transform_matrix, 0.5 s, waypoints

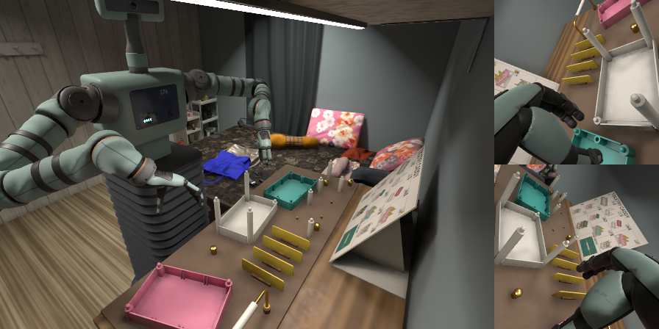R 421 -211 1020, 5 7 -100, 61 78 9, 81, tips 13 -10 103, 18 89 104, 3 90 105. L 407 200 977, -3 2 -100, -78 63 4, 38, tips 13 -14 104, 18 -64 106, 4 -64 105. Base. Camera 852 -509 1374, -53 72 -44, 81 59 -2
right matrix: -0.788 0.614 0.052 0.421 0.616 0.785 0.071 -0.211 0.003 0.088 -0.996 1.020; gripper: 0.081; thumb: 0.013 -0.010 0.103; index: 0.018 0.089 0.104; middle: 0.003 0.090 0.105
left matrix: -0.628 -0.778 -0.032 0.407 -0.778 0.627 0.024 0.200 0.001 0.040 -0.999 0.977; gripper: 0.038; thumb: 0.013 -0.014 0.104; index: 0.018 -0.064 0.106; middle: 0.004 -0.064 0.105
base: 0.000 0.000 0.000

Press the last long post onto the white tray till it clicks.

right matrix: -0.788 0.614 0.051 0.421 0.616 0.784 0.071 -0.211 0.003 0.088 -0.996 1.020
left matrix: -0.086 -0.996 -0.016 0.505 -0.996 0.085 0.010 0.357 -0.009 0.017 -1.000 0.964; gripper: 0.039; thumb: 0.013 -0.013 0.104; index: 0.018 -0.065 0.106
